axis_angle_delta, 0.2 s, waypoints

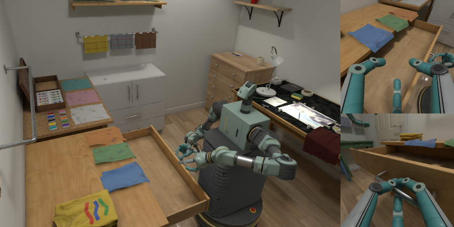R 445 -77 727, 77 63 -9, 51 -70 -51, 0, tips 0 -4 146, 5 5 146, -6 6 146. L 541 142 909, 49 -68 -55, -55 -72 42, 59, tips 0 38 146, 33 -19 146, -32 -19 146. Base. Camera 1115 1023 1822, -40 -76 -50, -89 44 4

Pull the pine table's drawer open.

right position: -0.4 -0.2 0.0; rotation: -0.36 0.84 0.40 0.3; gripper: 3.5; thumb: 0.0 2.5 -1.7; index: -3.0 -1.9 -2.7; middle: 2.9 -1.9 -2.6
left position: 0.0 0.0 0.0; thumb: 0.0 0.0 0.0; index: 0.0 0.0 0.0; middle: 0.0 0.0 0.0
base: 0.0 0.0 0.0
